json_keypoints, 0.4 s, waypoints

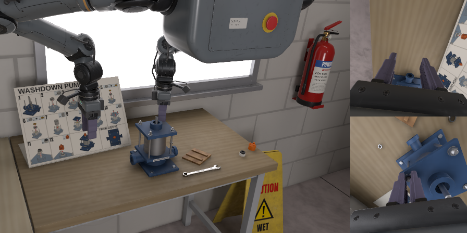R 398 -49 952, 0 0 -100, -91 41 0, 12. L 313 269 987, 0 0 -100, 100 0 0, 50. Base. Camera -747 577 1570, 78 -47 -42, -48 -87 9
{"right": {"points": [398.2, -48.7, 1071.8, 412.7, -55.8, 951.8, 383.6, -42.8, 951.8]}, "left": {"points": [312.5, 269.3, 1107.4, 347.4, 269.2, 987.4, 277.6, 269.4, 987.4]}, "base": [0.0, 0.0, 0.000]}

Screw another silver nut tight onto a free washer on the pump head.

{"right": {"points": [397.0, -49.8, 1070.8, 407.4, -58.8, 950.8, 386.9, -39.9, 950.8]}, "left": {"points": [312.4, 269.1, 1107.7, 347.5, 268.7, 987.7, 277.6, 269.8, 987.6]}, "base": [-0.3, 0.3, 0.000]}
